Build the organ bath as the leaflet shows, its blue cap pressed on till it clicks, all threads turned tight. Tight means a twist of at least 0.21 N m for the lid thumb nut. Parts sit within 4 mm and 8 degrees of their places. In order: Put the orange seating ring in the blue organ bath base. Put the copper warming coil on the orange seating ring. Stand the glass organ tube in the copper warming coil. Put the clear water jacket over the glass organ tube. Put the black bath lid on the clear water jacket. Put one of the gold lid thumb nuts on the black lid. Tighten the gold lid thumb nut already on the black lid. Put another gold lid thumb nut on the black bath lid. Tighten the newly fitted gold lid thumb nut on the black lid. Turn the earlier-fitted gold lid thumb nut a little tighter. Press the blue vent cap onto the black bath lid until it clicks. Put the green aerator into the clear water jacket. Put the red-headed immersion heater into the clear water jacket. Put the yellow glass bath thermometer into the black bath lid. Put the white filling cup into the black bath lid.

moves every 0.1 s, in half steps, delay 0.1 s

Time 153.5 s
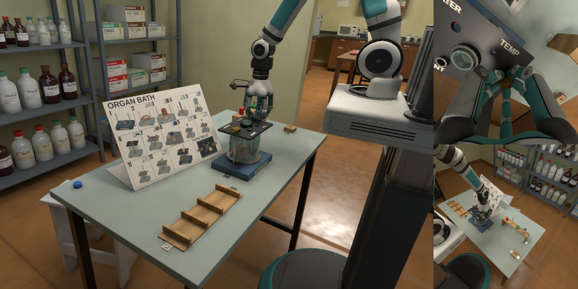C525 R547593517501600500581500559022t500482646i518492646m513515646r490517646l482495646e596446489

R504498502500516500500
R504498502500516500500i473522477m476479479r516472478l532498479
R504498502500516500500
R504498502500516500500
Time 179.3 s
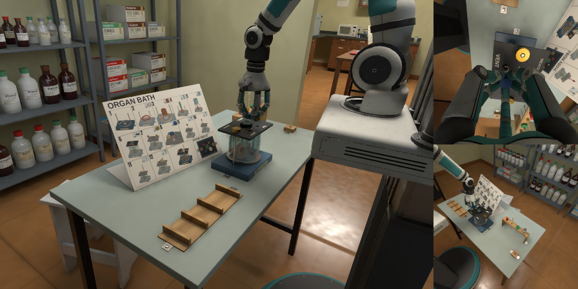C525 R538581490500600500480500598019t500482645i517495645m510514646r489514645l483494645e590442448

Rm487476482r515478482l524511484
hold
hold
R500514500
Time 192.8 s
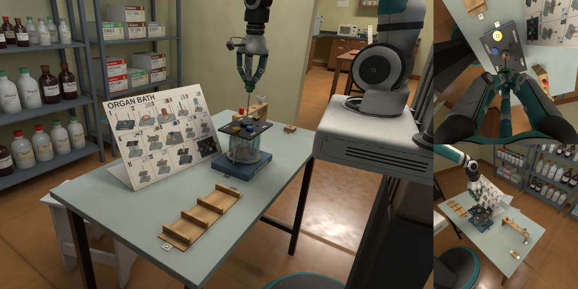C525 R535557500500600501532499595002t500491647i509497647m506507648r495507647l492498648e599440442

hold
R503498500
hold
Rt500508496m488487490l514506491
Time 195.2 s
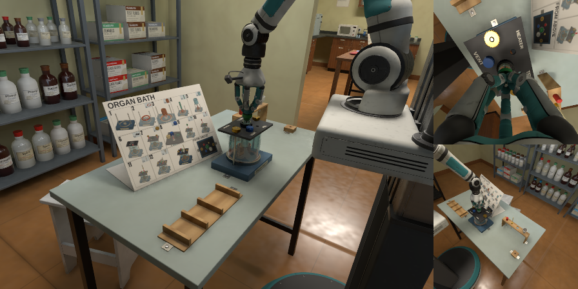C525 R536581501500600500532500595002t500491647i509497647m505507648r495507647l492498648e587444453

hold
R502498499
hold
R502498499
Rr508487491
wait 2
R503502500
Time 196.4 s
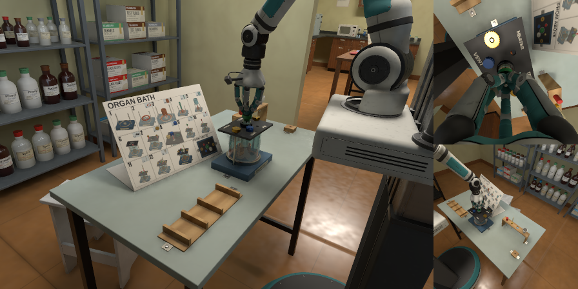C525 R536582501500600500532500595001t500491647i509497647m505507648r495507647l492498648e586444454

R502508499
R503508500
R503508500
R503508500t500507496r508486490
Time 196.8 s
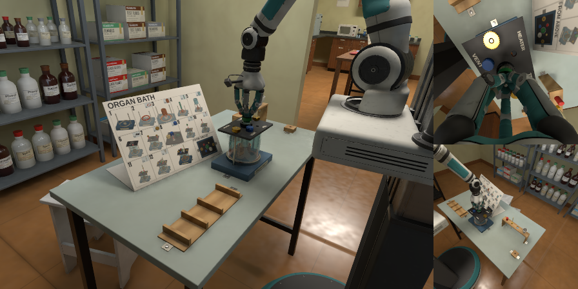C525 R536584501500600500532500595001t500491647i509497647m505507648r495507647l492498648e585445455

R502508499
hold
R503498500
hold
Rm490488490r508489492l513506492
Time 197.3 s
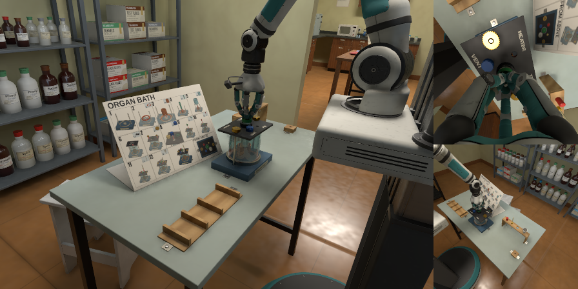C525 R536585501500600500532500595001t500490647i509497647m505507648r495507647l492497648e584445455

hold
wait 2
Rt500505497i491503494m493492494r506492494l509504494
Rt500501500i498501499m498498499r501498499l502501499
Rt500499500i501500500m500501500r499500500l499500500
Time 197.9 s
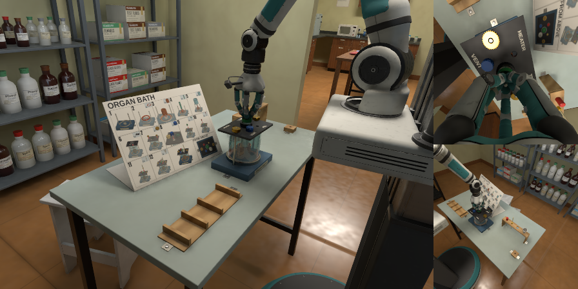C525 R536585501500600500532500595002t500490647i509497647m505507648r495507647l491498648e584445455

Rr499501500
R502500499t500499500i501500500m501501500l499500500
Ri501500499r500501499
Rt500496499i503499499m503503499r498502499l496498499
Rt500493499i505498499m505506499r497504499l492497499
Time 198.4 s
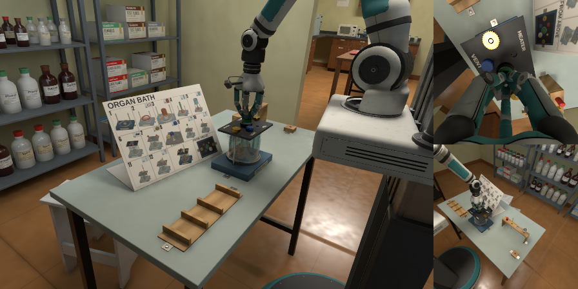C525 R536585501500600500532500595008t500487647i512496647m507510648r493510647l489496647e584445455

Rm504506499l493498499
Rt500498500i503499500m502503500l496499500
Rl499500500
Rl501500500
hold
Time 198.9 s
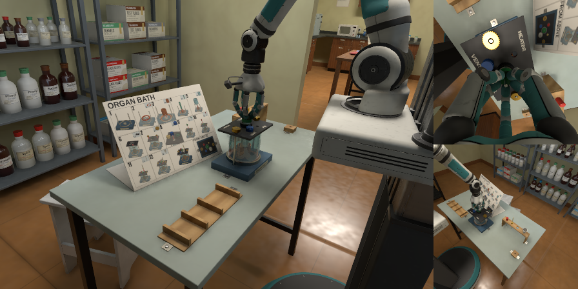C525 R536585501500600500532500595016t500484647i516495647m510514647r491513646l484495647e584445455

hold
R503478500
R501456502
R503434510
R503424525t500498500i501499500m501501500r499502500l499499500
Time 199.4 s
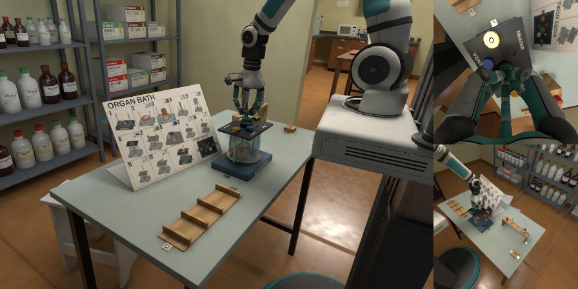C525 R536579501500600500532500595016t500484647i516495647m510514647r491513646l484495647e589443452

R503436557t500495500i505498500m503504500r497505500l495498500
R503458586499502498500t500492500i508497500m505507499r495507500l492497500
R503486604499504498500t500492500r495507500l492498500
R502504606500506500500t500495500
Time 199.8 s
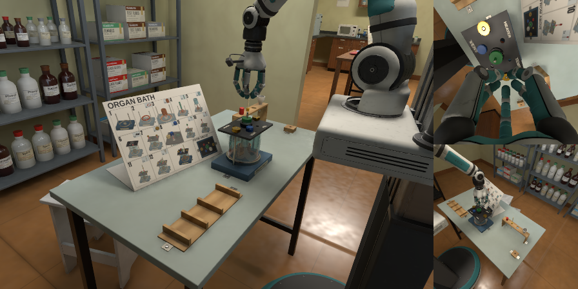C525 R536567518500600500534500594029t500477647i522493646m513518646r487518646l478493647e589444456

R504518605500506500500i503499500
R504524603502506499500
R504528603503506500500
R503530601503506500500
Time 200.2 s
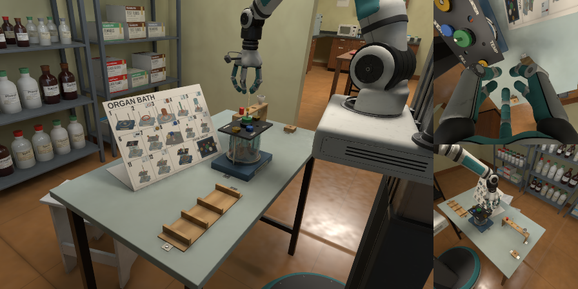C525 R536571537500600499537501593035t500475647i524492646m515520646r485521646l476492647e583451471

R505532600
R504536598502504499500
R503546586
R503556569
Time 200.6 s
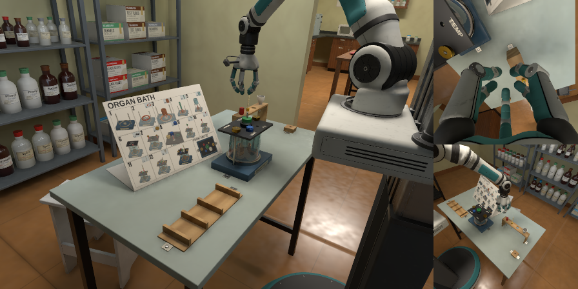C525 R537579559501600499541500591035t500475647i524492647m515520646r485521646l476492647e578463487

R503554539
R501544512
R500524497
R499506496501500502500
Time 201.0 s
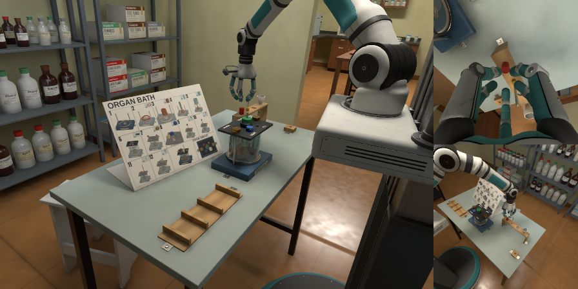C525 R537590566501600500541500591035t500475647i524492647m515520646r485521646l476492647e576469493

hold
hold
R500512497
R502528496
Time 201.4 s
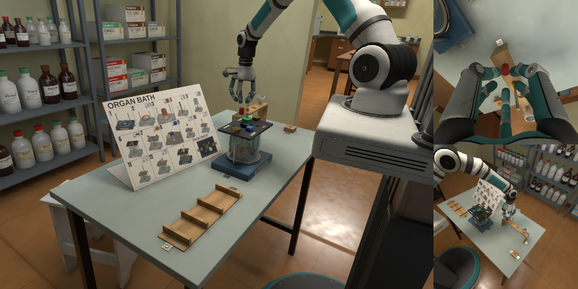C525 R537591566500600500541500591035t500475647i524492647m515520646r485521646l476492647e576470493

R502536496
R502536499t500502500i499501500m500499500r501499500l502500500
R502530499t500505500i495502500m498497500r503496500l505501500
R502520499t500508500i492503500m495494500r505493500l509503500
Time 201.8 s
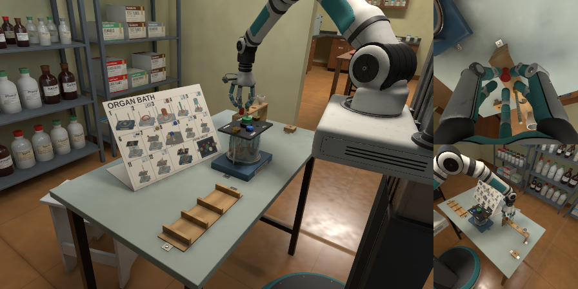C525 R537599566500600499541500591034t500476647i524492647m515520646r485521646l476492647e575473496

R500508497t500510500i489503500m494492500r506491500l511504500
Rt500505500i492502500m494491500r506492500l506502500
Rt500505500m497496500r503496500l506502499
Rt500503498i495502497m498497498r503496497l506502497
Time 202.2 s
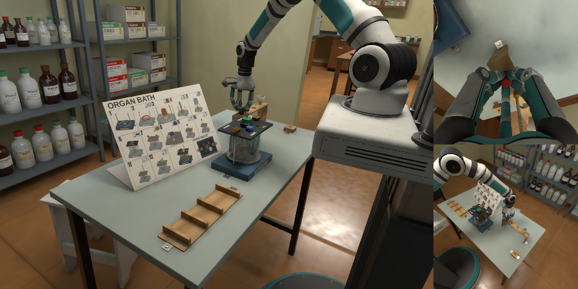C525 R537600566500600500541500591018t500483647i517494648m510514648r490514648l484495648e574474496

Rt500509495i489504493m494492494r507491493l513504493
Rt500513492i482506488m490486489r510485488l519506488
R502494499t500513492i481506488m489485488r511484488l519506487
R502478499m490486489l519506488
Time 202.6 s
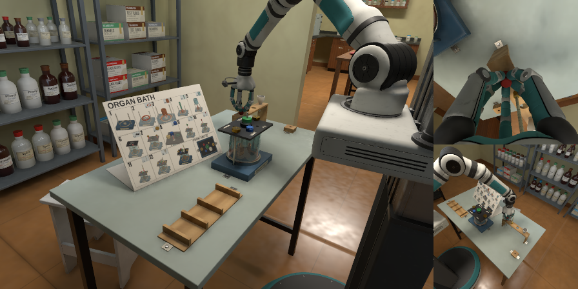C525 R537600566500600500541500591016t500485646i515495647m510513646r490513646l485495647e574474496

R502456499
R500432497t500512493
R500410497l518507489
R500398497
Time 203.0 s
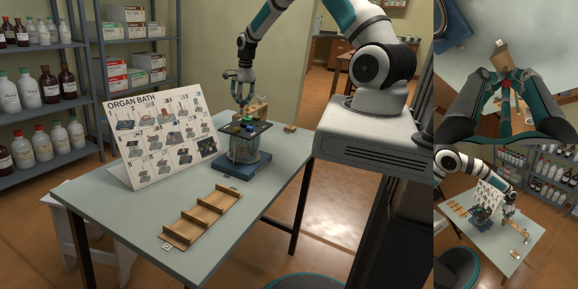C525 R537587566500600500541500591016t500485646i515495647m510513646r491513646l485495647e577468491

R502394496
R495394486500496500500
R487398472500494500500
R475418447500492500500
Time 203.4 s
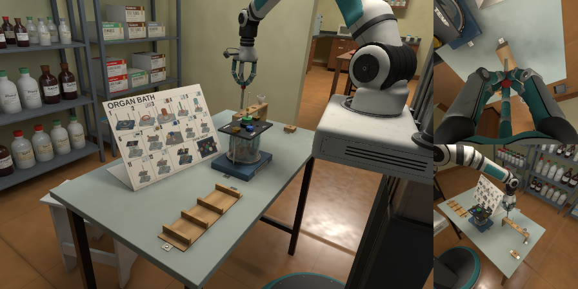C525 R535563562500600500538500593016t500485646i515495647m510513646r491513646l485495647e580459483

R467440426500488500500
R459464411500486500500
R459482404500486500500
R464492398500488500500
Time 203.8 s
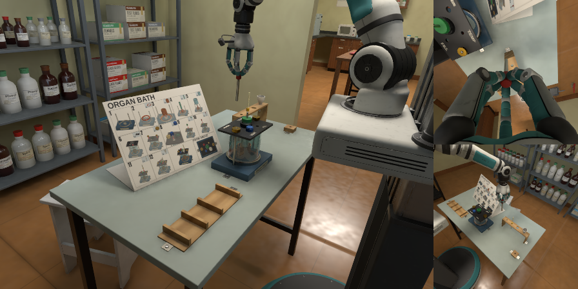C525 R526557543500600501529499596016t500485646i515495647m510513646r491513646l485495647e581451470

R473492396497488500500
R483492394498486501500
R493494394498486501500
R502494393500486500500
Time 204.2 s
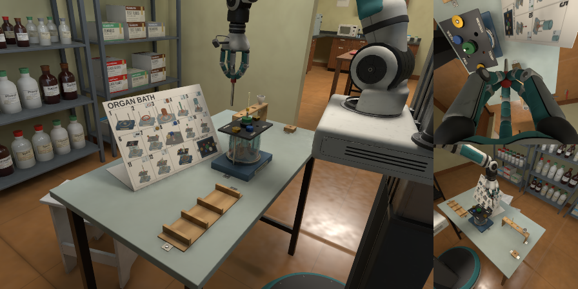C525 R523556523500600501520499598016t500485646i515495647m510513646r491513646l485495647e585445457

R508496394500488500500
R511506399497490500500
R512518410497492500500
R508530443
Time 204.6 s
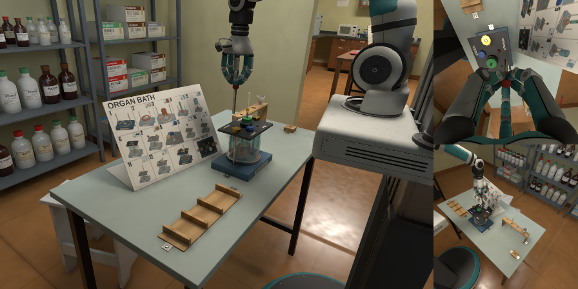C525 R524557502500600501512499599016t500485646i515495647m510513646r491513646l485495647e592441447

R505534477
R502524496
R503508500
hold
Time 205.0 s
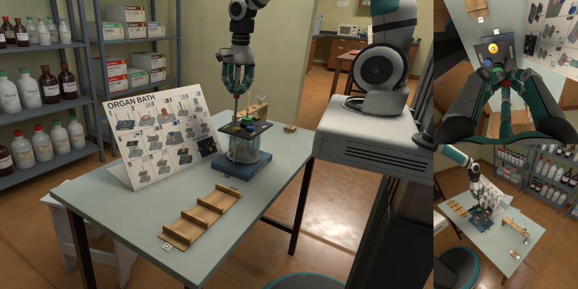C525 R524563498500600500512500599016t500485646i515495647m510513646r491513646l485495647e591442447

Rm490486490r509484489
hold
hold
R501498502
R502498503
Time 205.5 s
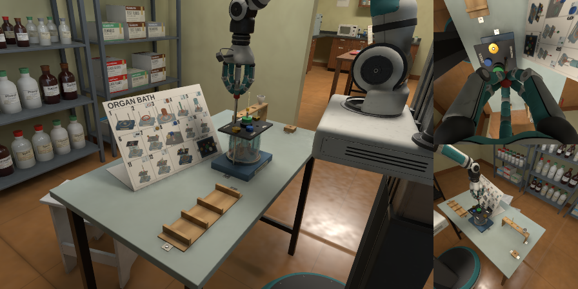C525 R525563498500600500512500599016t500485646i515495647m510513646r490513646l485495647e591442447

hold
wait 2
R503500498
R504504495
R504508495
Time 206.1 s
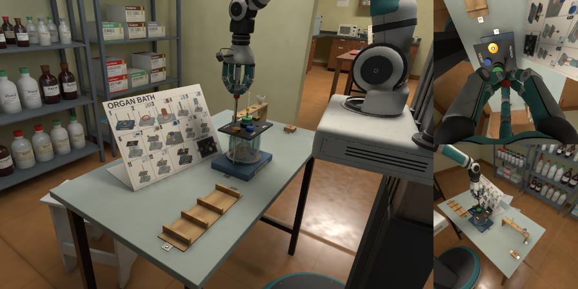C525 R525563498500600500512500599016t500485646i515495646m510513646r490513646l485495647e590442447

R503510498
R503510500
R501508502
R503508500
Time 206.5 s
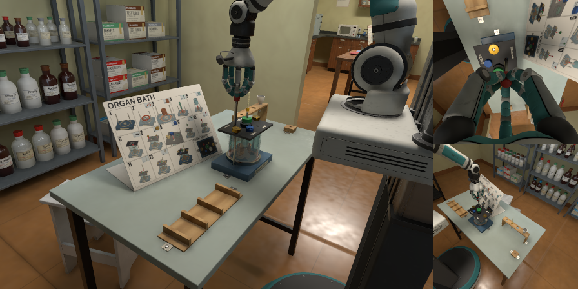C525 R525565498500600500512500599016t500485646i515495646m510513646r490513646l485495647e589442448

R503508500
R503508500
R503508500
R502506499
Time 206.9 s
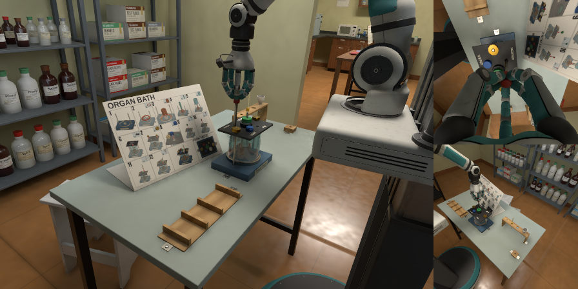C525 R525567498500600500512500599016t500485646i515495646m510513646r490513646l485495647e588442449

hold
R503500500
hold
R503498500
R503508500i482505488l518508488
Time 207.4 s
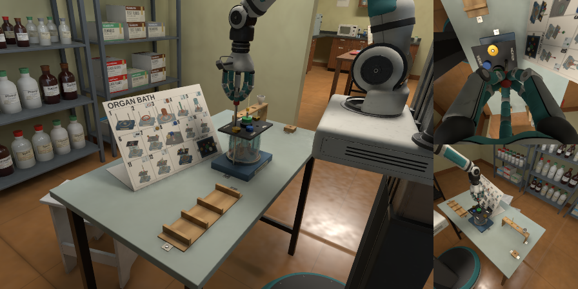C525 R525568498500600500512500599016t500485646i515495646m510513646r490513646l485495647e588443449

R503524500
R503540500
R501550502
R501554502
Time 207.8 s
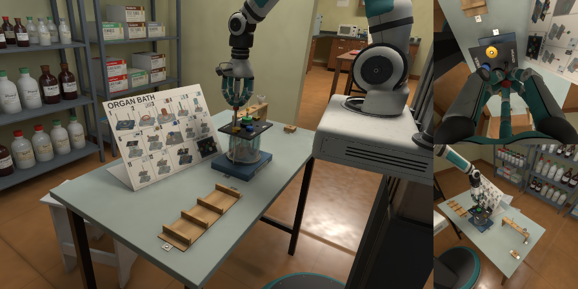C525 R525576498500600500512500599016t500485646i515495646m509513646r490513646l485495647e584444452

R503556500
R503548500
R503536500
R503524500
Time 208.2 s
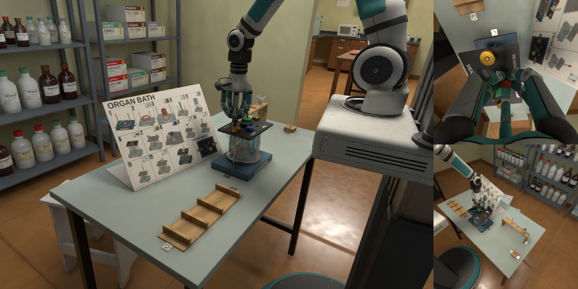C525 R525587498500600500512500599016t500485646i515495646m509513646r490513646l485495647e578448457

R503518500
R503510500
hold
R502500499
